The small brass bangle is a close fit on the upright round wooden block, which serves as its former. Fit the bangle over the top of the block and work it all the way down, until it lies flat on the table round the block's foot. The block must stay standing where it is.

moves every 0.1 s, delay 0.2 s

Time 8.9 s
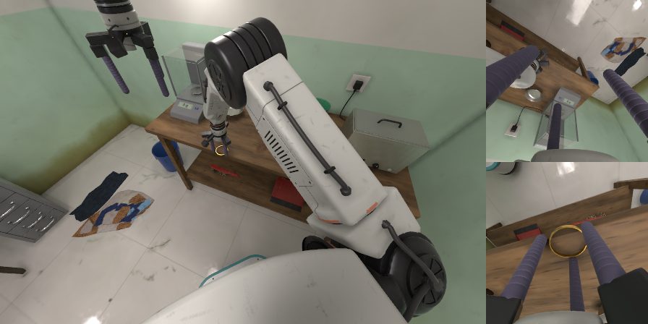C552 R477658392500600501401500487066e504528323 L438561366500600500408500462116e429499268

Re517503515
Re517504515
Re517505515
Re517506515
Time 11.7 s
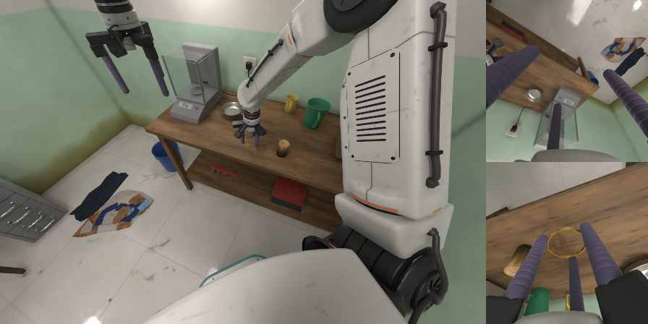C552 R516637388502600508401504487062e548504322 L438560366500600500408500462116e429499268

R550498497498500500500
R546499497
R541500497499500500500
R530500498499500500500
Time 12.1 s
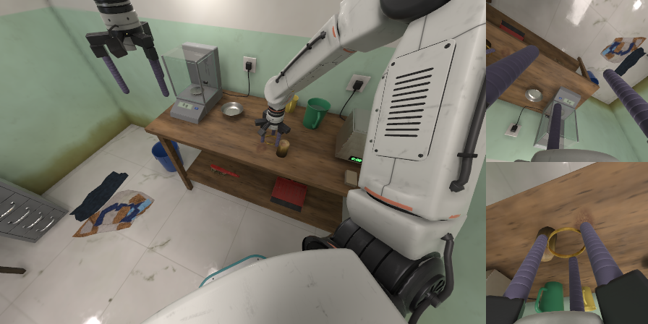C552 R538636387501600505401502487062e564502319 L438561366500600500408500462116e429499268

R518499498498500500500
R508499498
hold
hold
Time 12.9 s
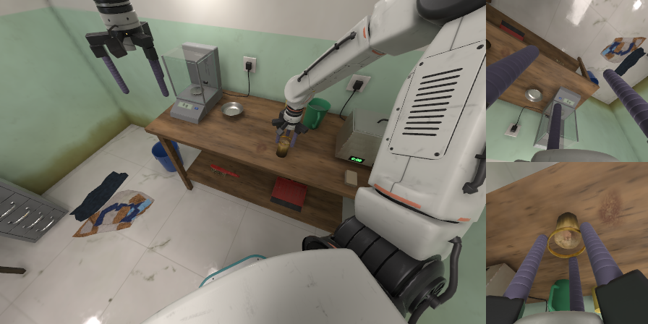C552 R553636387501600503401501487062e574503318 L438561366500600500408500462116e429499268

R499498499
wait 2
R499500499
R498502500501500499500
R498506500
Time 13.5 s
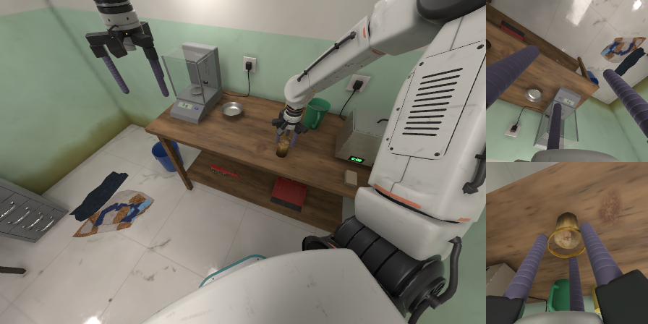C552 R553636387501600503401501487062e574503318 L438561366500600500408500462116e429499268

R499509499
R500511499
R500515499e500511512
R499520499
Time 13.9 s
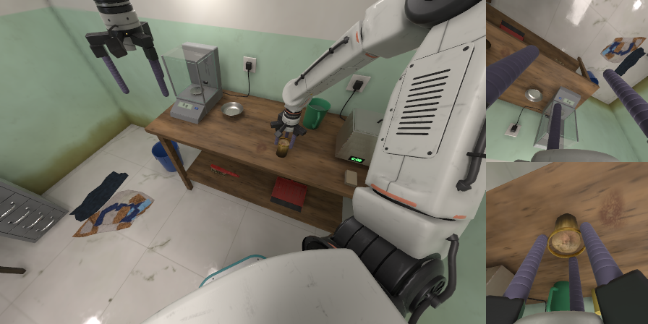C552 R552640387502600503401502487062e572504320 L438561366500600500408500462116e429499268

R499524499
R499525498
R499522498
R500517499
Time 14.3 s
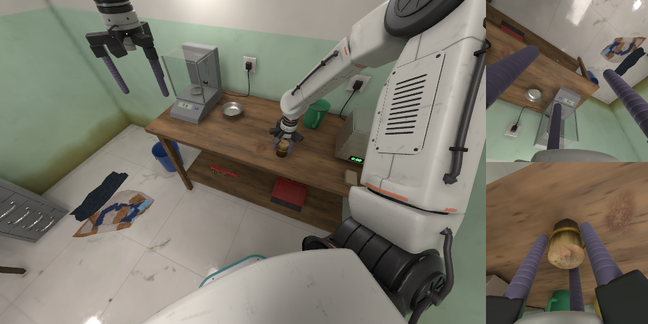C552 R552650387502600503401502487062e571508325 L438561366500600500408500462116e429499268

R500512499
R500508499
R499504499
hold
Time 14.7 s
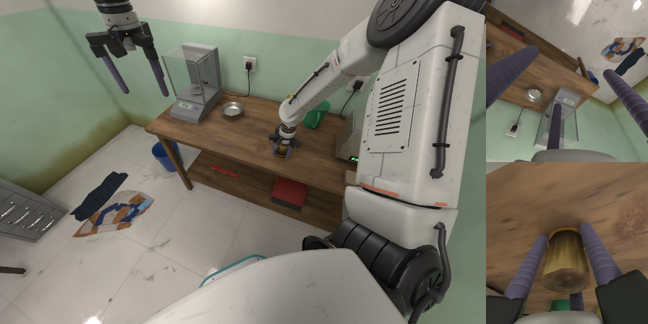C552 R552657387502600503401502487062e569513330 L438561366500600500408500462116e429499267

hold
R500500499
R500499499500500500500
hold
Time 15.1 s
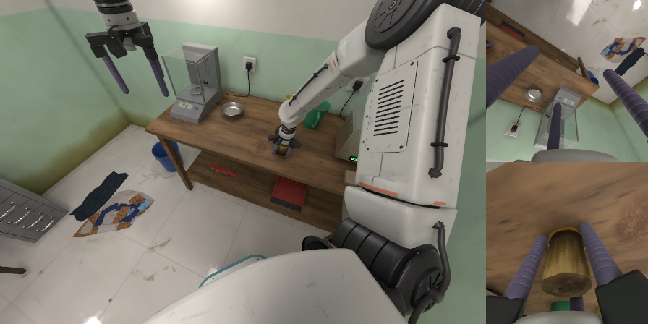C552 R552658387501600504401502487062e569514330 L438560366500600500408500462116e429499268

hold
R499499499
R499499499500500500510
R499499499500500500506
hold
R500499499
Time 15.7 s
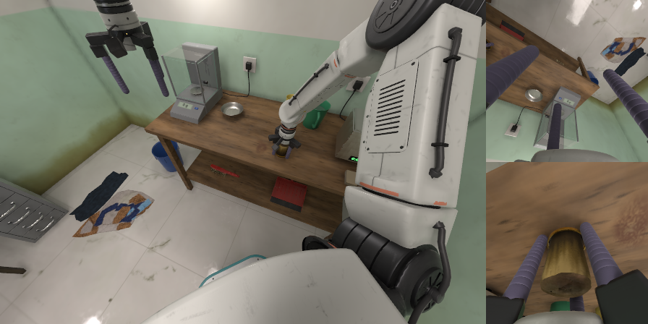C552 R552658387501600503401501487062e570514330 L438561366500600500408500462116e429499268

R500498499500500500530
R500493499
R500486499501500499500
R500475498
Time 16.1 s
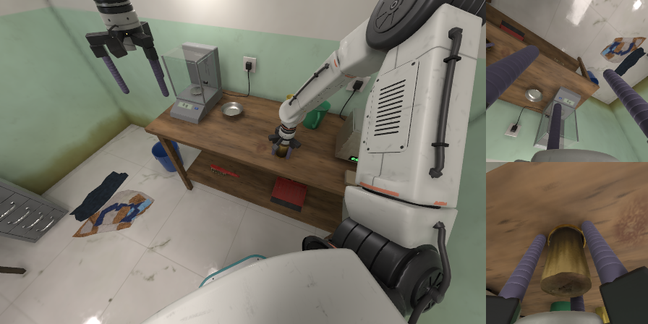C552 R552658387501600503401501487068e570514330 L438561366500600500408500462116e429499268

R499465498
R500459498
R500457499
R500456499
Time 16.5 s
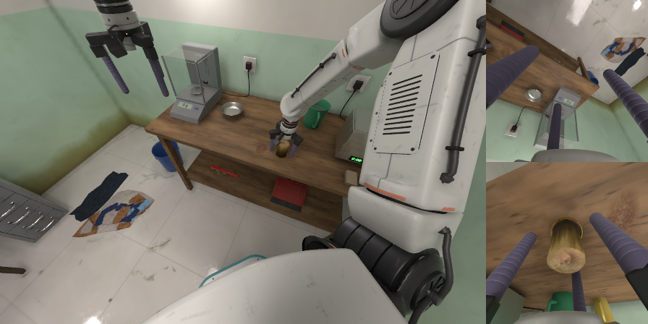C552 R552648387502600504401502487098e571508324 L438561366500600500408500462116e429499267

R500456499e509486481
R499462499
R499469499
R500482499
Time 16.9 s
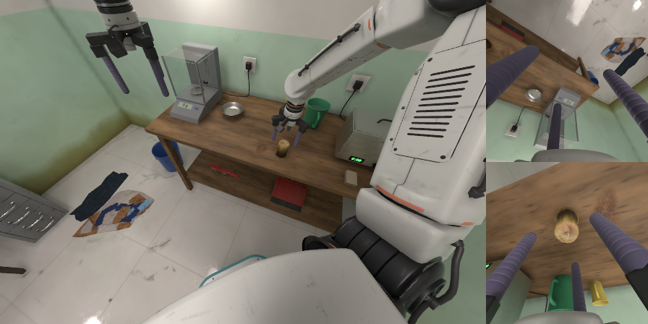C552 R552627387501600504401502487098e575498312 L438561366500600500408500462116e429499268

R500493499
hold
hold
hold
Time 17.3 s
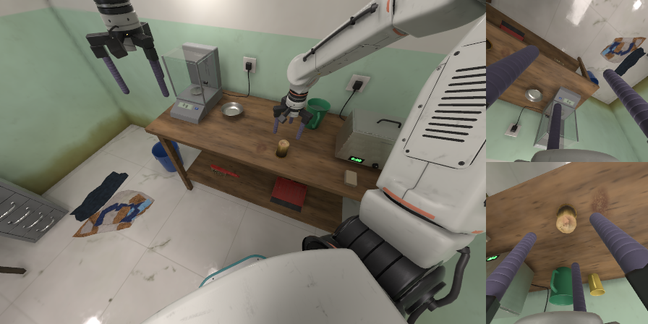C552 R552621387502600504401502487098e575497310 L438561366500600500408500462116e429499268

hold
hold
hold
hold
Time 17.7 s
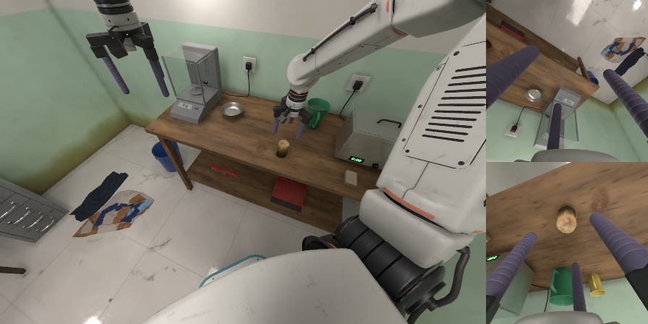C552 R552621387502600504401502487098e575497310 L438561366500600500408500462116e429499268

hold
hold
hold
hold
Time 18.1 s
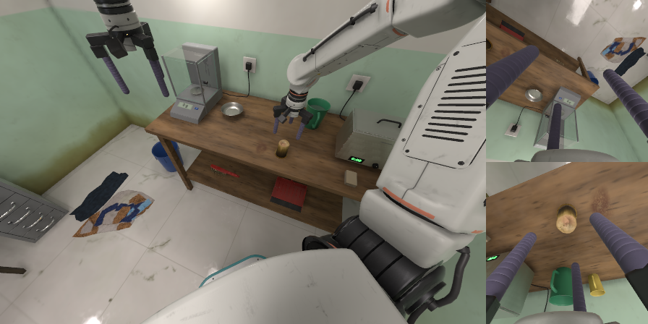C552 R552621387502600504401502487098e575497310 L438561366500600500408500462116e429499268

done
